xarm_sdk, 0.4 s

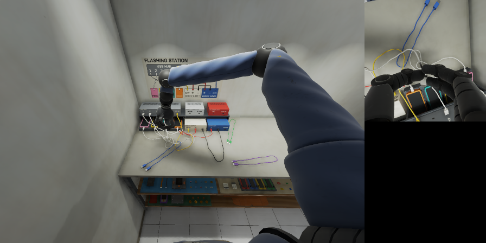R 773 13 173, 6 14 -99, 47 87 15, 0, tips 0 -13 159, 15 2 160, -15 13 161. Base. Camera 142 -17 754, 75 -11 -65, -15 -99 0
arm.set_servo_cartesian([773.2, 13.3, 172.8, 171.3, -0.9, 152.0])
arm.set_gripper_position(0)
arm.move_thumb(0.0, -13.1, 159.0)
arm.move_index(15.2, 1.7, 159.7)
arm.move_middle(-15.2, 12.8, 160.9)
base.move(0.0, 0.0, 0.0)

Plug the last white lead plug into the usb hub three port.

arm.set_servo_cartesian([860.9, 79.6, 167.9, 170.1, -0.9, 163.0])
arm.move_thumb(0.0, -3.2, 153.0)
arm.move_index(15.2, -5.2, 155.7)
arm.move_middle(-15.2, 2.9, 155.9)
base.move(0.0, -0.1, 0.0)
